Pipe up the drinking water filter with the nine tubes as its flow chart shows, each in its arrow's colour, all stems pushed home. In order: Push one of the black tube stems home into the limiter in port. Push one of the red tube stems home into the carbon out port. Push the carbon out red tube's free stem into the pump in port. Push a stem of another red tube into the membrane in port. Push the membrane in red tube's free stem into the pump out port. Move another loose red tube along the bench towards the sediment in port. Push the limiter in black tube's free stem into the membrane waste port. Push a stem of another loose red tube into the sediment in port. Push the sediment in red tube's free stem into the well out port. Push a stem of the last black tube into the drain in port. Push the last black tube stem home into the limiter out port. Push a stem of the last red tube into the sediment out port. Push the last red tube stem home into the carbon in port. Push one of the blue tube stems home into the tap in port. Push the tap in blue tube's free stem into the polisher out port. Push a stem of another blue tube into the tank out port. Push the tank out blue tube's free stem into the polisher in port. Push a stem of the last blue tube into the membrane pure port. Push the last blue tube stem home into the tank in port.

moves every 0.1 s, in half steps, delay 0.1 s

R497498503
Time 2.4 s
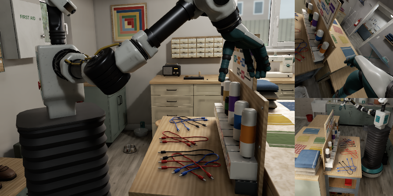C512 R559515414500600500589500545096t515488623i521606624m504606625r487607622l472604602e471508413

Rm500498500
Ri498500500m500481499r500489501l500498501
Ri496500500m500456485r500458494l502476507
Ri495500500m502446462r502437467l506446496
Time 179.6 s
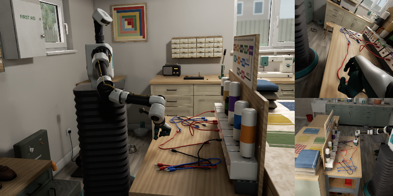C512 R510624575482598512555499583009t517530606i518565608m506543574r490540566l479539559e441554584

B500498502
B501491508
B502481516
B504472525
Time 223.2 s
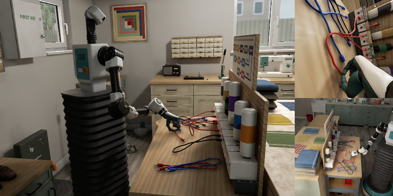C512 R539636633510587451598499519000t517536607i519550609m507546561r490543554l478543549e453584596

R458502512499536502500t502515491i503485489
R467502508500528500500t503518489i504483487
R474502506500522500500t502515491i503485489
R485500505498512499500
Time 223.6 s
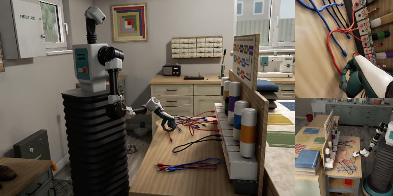C512 R530637635497587450600500495000t517536607i519550609m507546562r490544555l478543550e448588606

Rm500499501r500500501
Rl501499501
hold
hold
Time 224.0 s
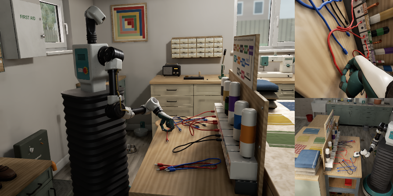C512 R528638636495586450599500489000t517536607i519550609m507545563r490543556l478542551e446589609

hold
hold
R500498503
hold
hold
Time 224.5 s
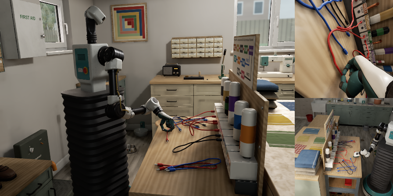C512 R528638636495586450599500489000t517536607i519550609m507545563r490543556l478542551e447589609

R500498503
Rt502512493i502490492m500500502r500499501l500500501
Rt501501499i500503497m499499506r500498503l500499503
Rt500493499i498514499m499499510r500496506l500499505
Rt500490500i498516500r500498507l501498507
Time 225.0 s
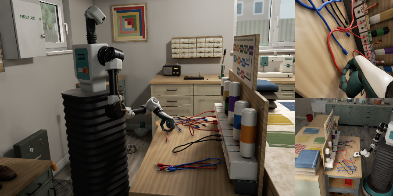C512 R528638636495586450599500489000t517536607i519551608m507544565r490542557l478541552e447589609

Ri498513501m500500505
Rt500496500i499505500r500501503l501499503
Rr500500502
hold
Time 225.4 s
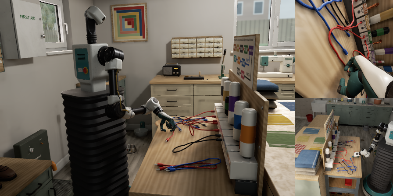C512 R528638636495586450599500489014t517526606i517567608m506544574r490540565l479539559e447589609

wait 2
Rt500501500
R499494502
R498482496
R498466490
R496450468497496500500
R491444443497494500500
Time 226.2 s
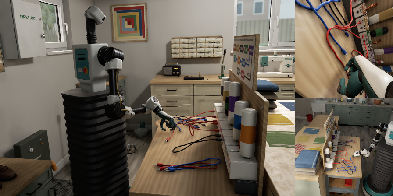C512 R528635635495586450599500489013t517527606i517567608m506544574r490540566l479539559e447589607

R488452416496490499500
R485468400496490499500
R485480403496492499500
R486488415496494499500
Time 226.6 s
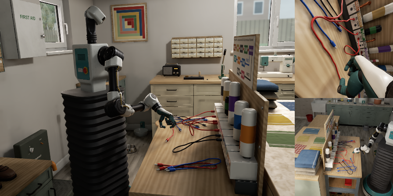C512 R526627621498585448600499495013t517527606i517567608m506544574r490540566l479539559e450578586

R489492436
R491496453
R494496474
hold
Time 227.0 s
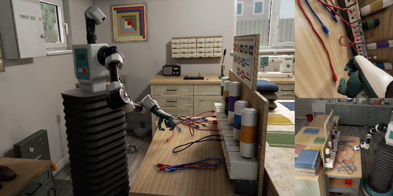C512 R524625606500584447600498498013t517527606i517567608m506544574r490540566l479539559e457561568

hold
hold
hold
R502498501500510500500
R503498500500520500500
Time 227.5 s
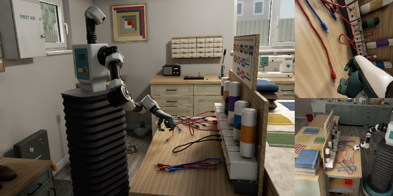C512 R524625605500584446600498497013t517527606i517567608m506544574r490540566l479539559e458558567

R506498500500534500500
R507498498500540500500
R508496499501542498500
R506496500501538498500
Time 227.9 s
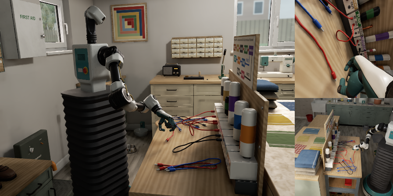C512 R524625604490585448598498479013t517527606i517567608m506544574r490540566l479539559e460563571

R504496501501532498500
R503496500500524500500
R502496501
hold
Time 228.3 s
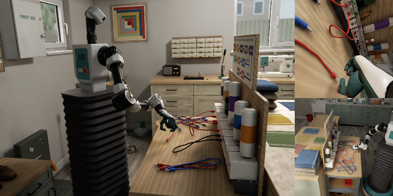C512 R525625604480585452591498458013t517527606i517567608m506544574r490540566l479539559e464566575

hold
R502518504496502502500
R505540507493502502500t500504499i501496499r500500499
R503556508492502503500t500501500i500499500r500500501
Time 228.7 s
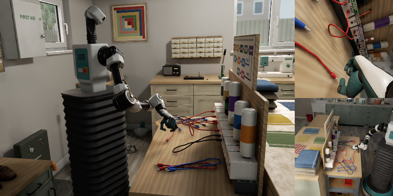C512 R525626603478585452590498456013t517527606i517567608m506544574r490540566l479539559e463568576

R503554508492500503500t500505498i501495498m500500499r500500499l500500499
R502548507t500498500i500500501m500500501r500500501l500500501
R500538506t500499501m500500501
R499522502l500500501
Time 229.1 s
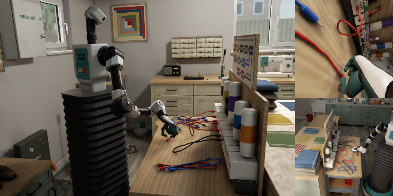C512 R526636605476582448590498456008t517530605i518564607m506543573r490540565l479539559e458578587

R499506502
hold
hold
Rt500505500i500495500
hold
